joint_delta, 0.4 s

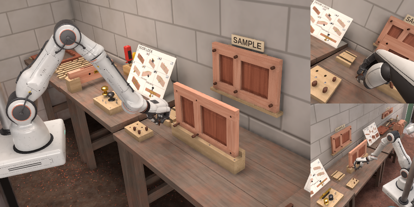R joints -2 36 118 -47 -39 54, 651 169 130, 11 30 -95, 88 42 23, 2, tips 23 56 176, 34 78 177, 8 80 178, -14 61 79, -31 60 72. Torso joints 560. Base. Camera 366 -1382 1044, 16 87 -46, 97 -23 -10

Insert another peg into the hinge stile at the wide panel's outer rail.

R617593484717364612498t501519493i498491497m500489495r500501500l501500500 B500500500
